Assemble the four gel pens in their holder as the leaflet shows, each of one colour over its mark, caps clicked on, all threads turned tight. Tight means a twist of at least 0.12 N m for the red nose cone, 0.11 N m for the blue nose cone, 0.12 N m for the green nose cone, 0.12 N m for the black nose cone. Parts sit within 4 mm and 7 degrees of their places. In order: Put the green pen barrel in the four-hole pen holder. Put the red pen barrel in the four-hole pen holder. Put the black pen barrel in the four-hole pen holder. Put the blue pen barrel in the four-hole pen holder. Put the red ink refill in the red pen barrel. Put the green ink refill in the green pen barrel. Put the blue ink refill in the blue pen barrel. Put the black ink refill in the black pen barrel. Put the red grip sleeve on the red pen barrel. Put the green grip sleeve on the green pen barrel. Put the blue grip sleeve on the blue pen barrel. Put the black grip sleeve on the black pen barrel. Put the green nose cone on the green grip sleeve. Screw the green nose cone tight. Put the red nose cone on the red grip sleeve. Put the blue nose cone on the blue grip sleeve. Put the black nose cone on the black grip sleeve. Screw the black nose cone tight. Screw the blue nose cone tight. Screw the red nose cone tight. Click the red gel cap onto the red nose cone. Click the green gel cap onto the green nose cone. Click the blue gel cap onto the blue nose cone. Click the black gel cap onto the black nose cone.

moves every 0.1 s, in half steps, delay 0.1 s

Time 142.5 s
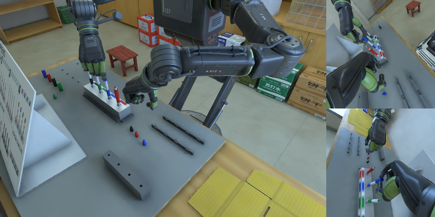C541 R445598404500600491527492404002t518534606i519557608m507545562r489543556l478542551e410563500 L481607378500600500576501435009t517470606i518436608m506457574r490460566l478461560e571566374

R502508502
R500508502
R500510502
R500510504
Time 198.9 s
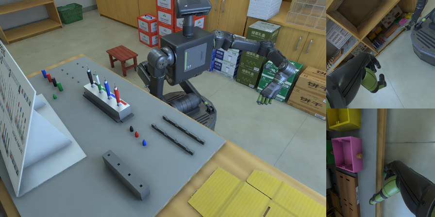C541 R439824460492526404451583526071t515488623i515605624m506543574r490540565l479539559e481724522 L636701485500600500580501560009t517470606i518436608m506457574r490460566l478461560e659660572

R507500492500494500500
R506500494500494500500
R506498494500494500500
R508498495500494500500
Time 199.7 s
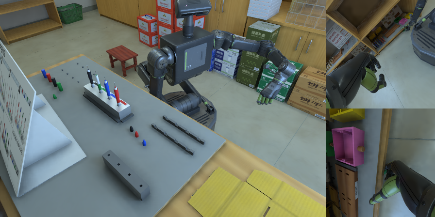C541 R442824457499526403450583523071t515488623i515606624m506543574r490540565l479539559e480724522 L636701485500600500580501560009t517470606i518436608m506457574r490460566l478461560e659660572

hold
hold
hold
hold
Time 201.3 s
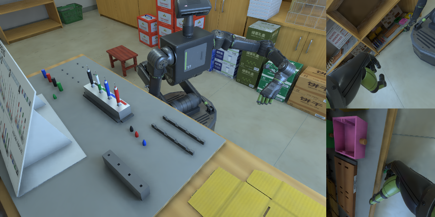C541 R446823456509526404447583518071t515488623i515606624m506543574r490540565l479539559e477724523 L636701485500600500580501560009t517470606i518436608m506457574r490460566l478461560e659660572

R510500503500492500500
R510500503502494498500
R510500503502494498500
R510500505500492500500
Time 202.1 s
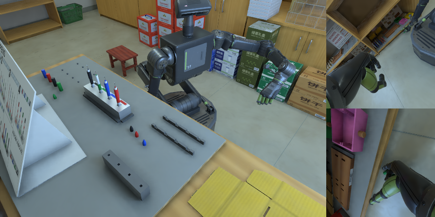C541 R451823458520527406446583512071t515488623i515606624m506543574r490540565l479539559e475723527 L636701485500600500580501560009t517470606i518436608m506457574r490460566l478461560e659660572

R510500505502494500500e494498506
R510498505502492500500e494496506
R510498503500492500500e492498505
R508500503500492500500
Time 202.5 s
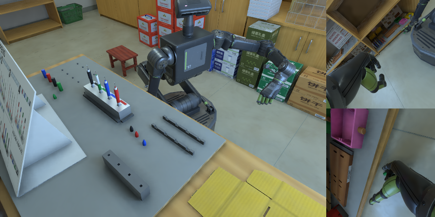C541 R453823459524528407446583510071t515488623i515606624m506543574r490540565l479539559e474723528 L636701485500600500580501560009t517470606i518436608m506457574r490460566l478461560e659660572

R510500505500492500500
R510498505500494500500
R512498503500494500500
R510500503500492500500
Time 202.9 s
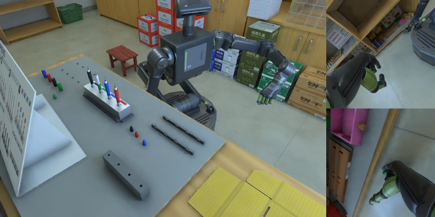C541 R455823459529527408445583508071t515488623i515606624m506543574r490540565l479539559e472723529 L636701485500600500580501560009t517470606i518436608m506457574r490460566l478461560e659660572

R510500503500492500500
R510500503502494500500
R510498505502494500500
R510498505500492500500e486496503
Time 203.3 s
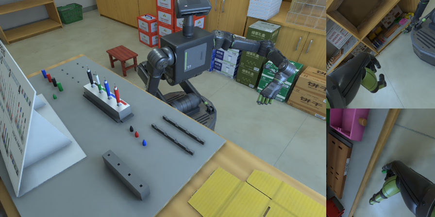C541 R458823460534528410445583505071t515488623i515606624m506543574r490540565l479539559e471722530 L636701485500600500580501560009t517470606i518436608m506457574r490460566l478461560e659660572

R510500505500492500500
R508500503500494500500
R510500503500494500500
R510500503500492500500
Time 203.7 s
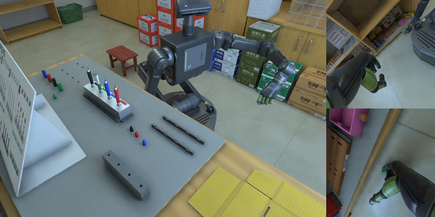C541 R460823461538528412445583502071t515488623i515606624m506543574r490540565l479539559e470722530 L636701485500600500580501560009t517470606i518436608m506457574r490460566l478461560e659660572

R510500505502492500500
R510498505502494500500
R510498503500494500500
R510500503500492500500e488496497
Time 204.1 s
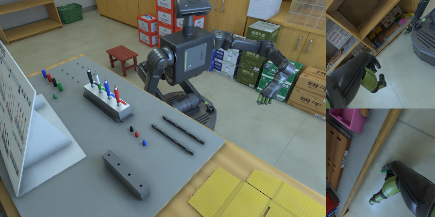C541 R462823462543529414444583500071t515488623i515606624m506543574r490540565l479539559e469721531 L636701485500600500580501560009t517470606i518436608m506457574r490460566l478461560e659660572

R510500503500492500500e486496497
R510500503500494500500e490496499
Re494498500
hold
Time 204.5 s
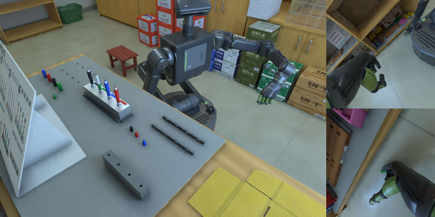C541 R465824463547528416444583497071t515488623i515606624m506543574r490540565l479539559e467721531 L636701485500600500580501560009t517470606i518436608m506457574r490460566l478461560e659660572

hold
hold
hold
hold
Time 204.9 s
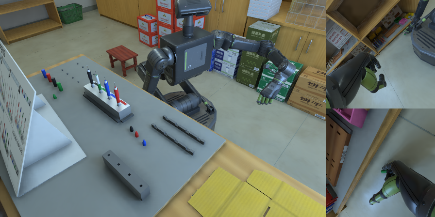C541 R465824463547528416444583497071t515488623i515606624m506543574r490540565l479539559e466721530 L636701485500600500580501560009t517470606i518436608m506457574r490460566l478461560e659660572

hold
R500498500
hold
hold
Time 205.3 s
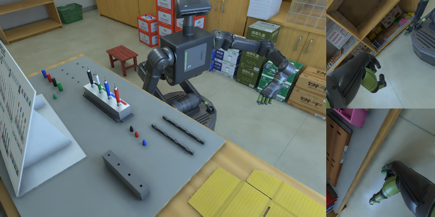C541 R465823463547528416444583497071t515488623i515606624m506543574r490540565l479539559e466721531 L636701485500600500580501560009t517470606i518436608m506457574r490460566l478461560e659660572

hold
hold
hold
hold
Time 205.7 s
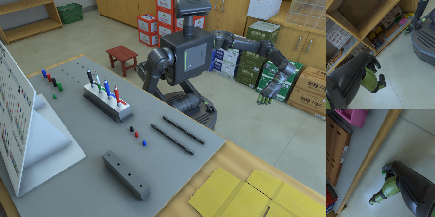C541 R465823463547528416444583497071t515488623i515606624m506543574r490540565l479539559e466721531 L636701485500600500580501560009t517470606i518436608m506457574r490460566l478461560e659660572

hold
hold
hold
R500500500
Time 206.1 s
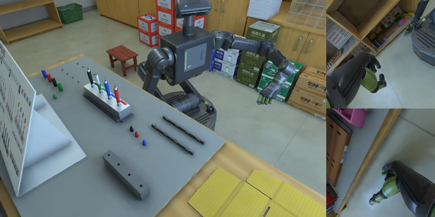C541 R465823463547528416444583497071t515488623i515606624m506543574r490540565l479539559e466721531 L636701485500600500580501560009t518470606i518436608m506457574r490460566l478461560e659660572

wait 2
R511468485492492497500t500505501i500495501
R524438474484486497500t500511502i500489502
R528436478486482501500t500514501i500487501
R527450488492480505500t500512498i500487495
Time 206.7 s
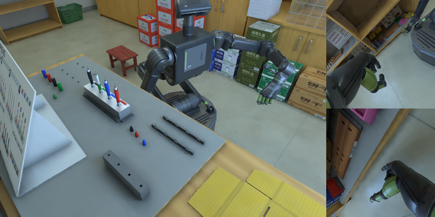C541 R468815459553522418446583488059t515496625i515597625m506543574r490540565l479539559e463719535 L636701485500600500580501560009t517470606i518436608m506457574r490460566l478461560e659660572

R522464496497478512500t500509493i500489490
R520474502503478518500t500510486i501488483
R513484507506478523500t500510484i501490487
R507494511510478527500t501511489i501490493
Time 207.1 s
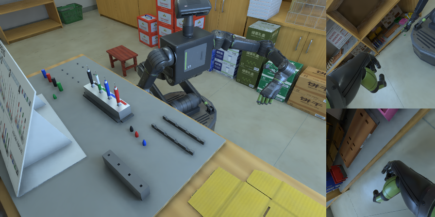C541 R473808459562528427440577479035t516511615i516579611m506543574r490540565l479539559e459716542 L636701485500600500580501560009t517470606i518436608m506457574r490460566l478461560e659660572

R497504516513480533500t501512495i501490499
R489510517515480537500t501510498i500495500
R478514520517482539500t500503499i500496500
R472518522519484540500i500498500
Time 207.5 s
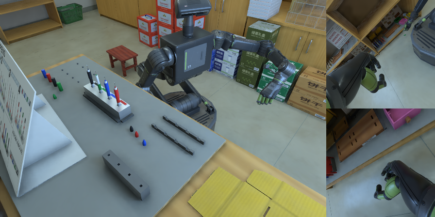C541 R472810463563548439428565476018t517523607i517569608m506543574r490540565l479539559e459714546 L636701485500600500580501560009t517470606i518436608m506457574r490460566l478461560e659660572

R464524525523486542500
R460524525523488542500t501502500e522506504
R456524529523490542500t500501500i500497499e522506500
R453526530523492540500t501503500i500500499e526508498
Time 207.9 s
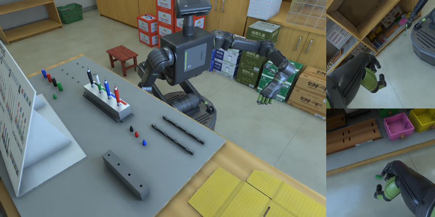C541 R463816469547576456412541476016t517524606i517568608m506543574r490540565l479539559e463715549 L636701485500600500580501560009t517470606i518436608m506457574r490460566l478461560e659660572

R455528533523494536500i500497499
R459526533524496532500i500501500
R465528535524498528500
R471528534522500524500
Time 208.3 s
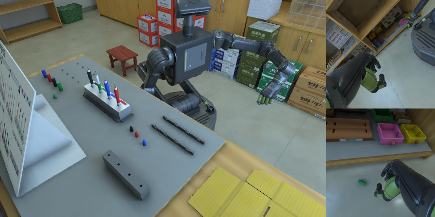C541 R453822477527592473405521477013t518527606i517567607m506543574r490540565l479539559e468717547 L636701485500600500580501560009t517470606i518436608m506457574r490460566l478461560e659660572

R481532533521502516500
R490532531517502509500
R494520520509502507500
hold
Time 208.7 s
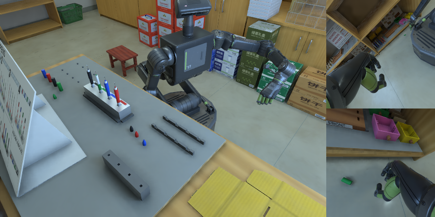C541 R448829485517598485403514481013t518527606i517567607m506543574r490540565l479539559e471719543 L636701485500600500580501560009t517470606i518436608m506457574r490460566l478461560e659660572

R500500500502500500500
hold
hold
B501500500
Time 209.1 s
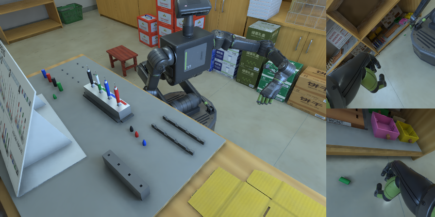C541 R448830485516598486403513481013t518527606i517567607m506543574r490540565l479539559e472720543 L636701485500600500580501560009t518470606i518436608m506457574r490460566l478461560e659660572

B509502500
B523506500
R502498498 B539509501
B549511501
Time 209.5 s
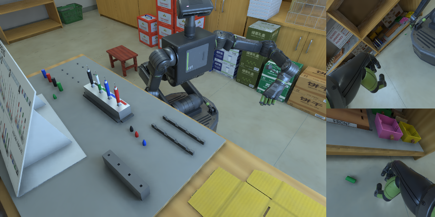C541 R453830480516598486403514481013t518527606i517567607m506543574r490540565l479539559e475720540 L640700481500600499580500560009t518470606i518436608m506457574r490460566l478461560e662660569

B551512501
B546511501
B534508501
B518504500
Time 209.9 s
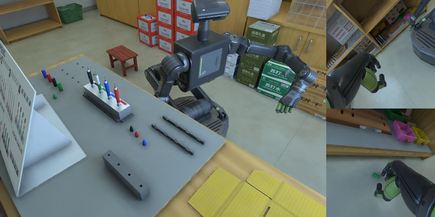C541 R469829465516598486403513481013t518527606i517567607m506543574r490540565l479539559e490720525 L657701466499600500580501560009t517470606i518436608m506457574r490460566l478461560e677660554

hold
hold
hold
hold
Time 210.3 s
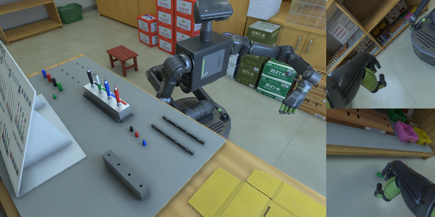C541 R470829464516598486403513481013t518527606i517567607m506543574r490540565l479539559e494720521 L658701465500600500580501560009t517470606i518436608m506457574r490460566l478461560e681660551

hold
hold
R498500500500500502500
R486506501499500508500
